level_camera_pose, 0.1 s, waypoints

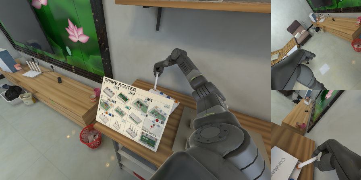R 173 463 701, -3 100 3, -71 -4 70, 0, tips 8 40 124, 22 56 126, 7 44 69, -10 42 62, -22 41 56. L -510 213 -122, 0 100 0, 76 0 -65, 96, tips 15 12 123, 21 -106 124, 4 -106 125, -13 -107 122, -28 -104 102. Base. Head -39 40. Camera 638, 1 66 75, 100 -1 0
R543616425497600503429496570000t500500500i500500500m500500500r500500500l500500500 L372553220500600500576500435096t500500500i500500500m500500500r500500500l500500500 B500500500 E500500

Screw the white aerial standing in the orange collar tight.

R544616425t509508497i496490495m500500499l501500500 L373553220500600501576501435096 E503499
